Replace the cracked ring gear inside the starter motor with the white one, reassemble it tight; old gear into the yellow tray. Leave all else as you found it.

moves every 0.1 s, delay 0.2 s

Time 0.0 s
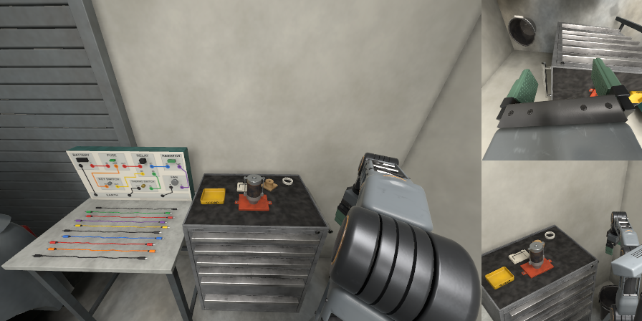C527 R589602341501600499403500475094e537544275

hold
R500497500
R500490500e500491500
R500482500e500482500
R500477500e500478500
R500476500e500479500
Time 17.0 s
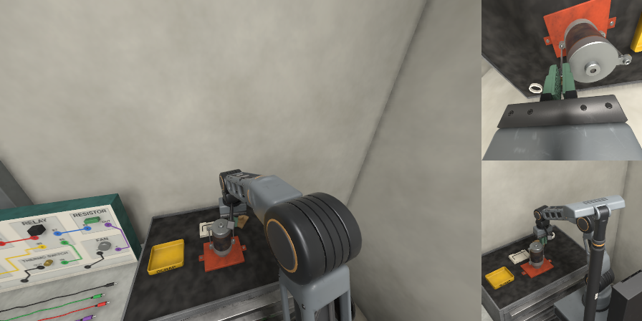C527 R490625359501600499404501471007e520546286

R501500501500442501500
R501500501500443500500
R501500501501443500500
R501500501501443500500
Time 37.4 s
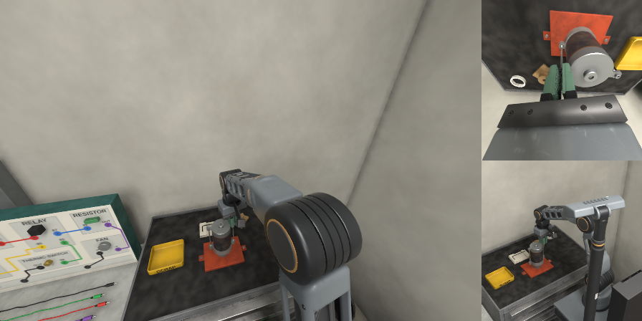C527 R490625359501600499418500443007e520546286

R501499501500443501500
R501499501500443501500
R501499501500443500500
R501499501501443500500
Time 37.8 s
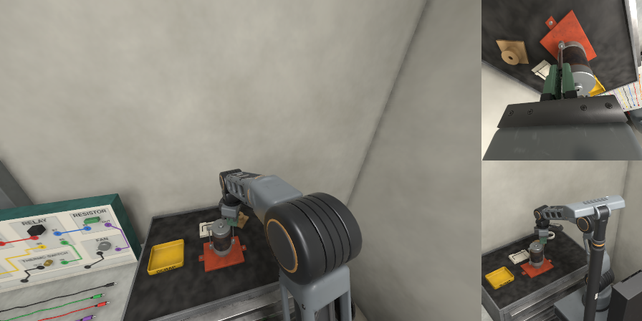C527 R490625359501600499487499401007e520546286

R501499501501444501500
R501500501500444501500
R501499501500443500500
R501499501501443500500
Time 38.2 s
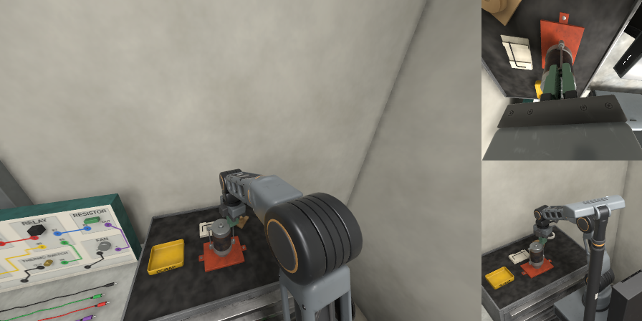C527 R490625359500600499564499423007e520546286

R501499501501444500500
R501500501500447500510
R501500501500464500506
R501500501500484500500
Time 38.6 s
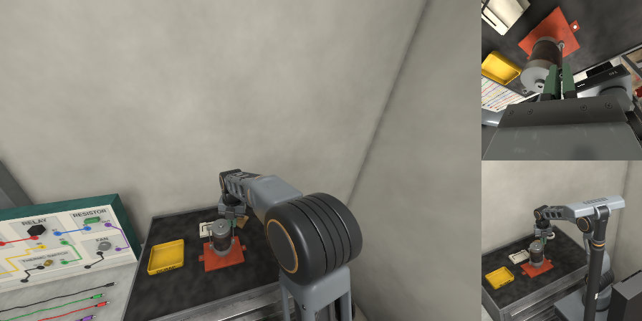C527 R490625359501600499600499494007e520546286

hold
hold
hold
hold
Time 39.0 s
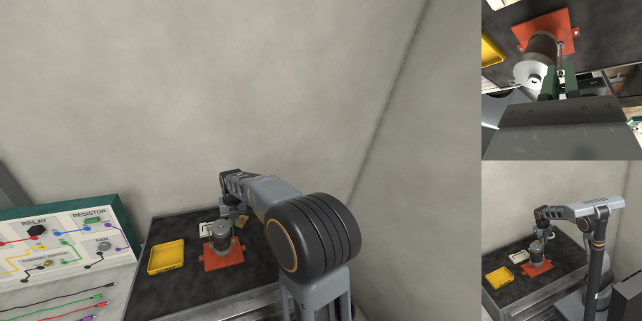C527 R490625359501600499598499517013e520546286

hold
R500499500500523500500
R500499500500546500500
R500500500500555500500
R500500500500556500500
R500500500500556499500
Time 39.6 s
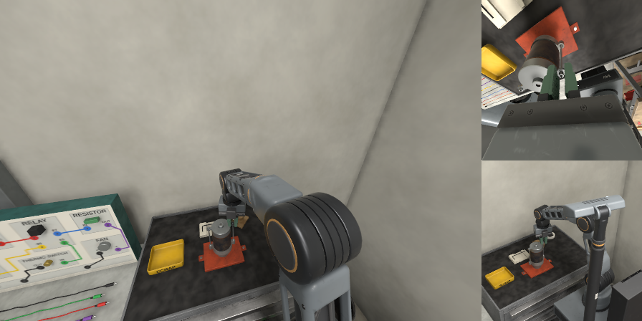C527 R490625359501600499599499484013e520546286

R500500500500556499500
R500500500500556500500
R500500500500556500500
R501500500500556499500
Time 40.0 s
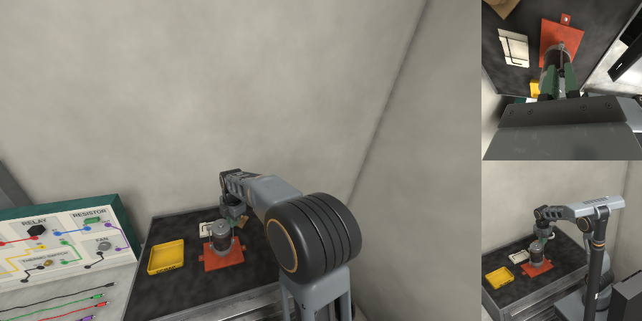C527 R490625359501600499555499417013e520546286

R500500500500556499500
R500500500500556500500
R500500500500556500500
R500500500500556500500
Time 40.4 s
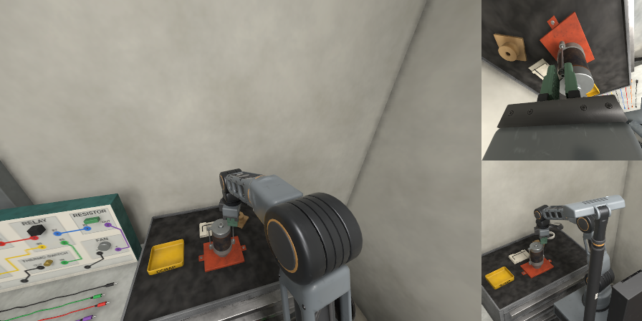C527 R490625359501600499475500403013e520546286

R500500500500556499500
R500500500500556499500
R500500500500556500500
R500500500500556500500
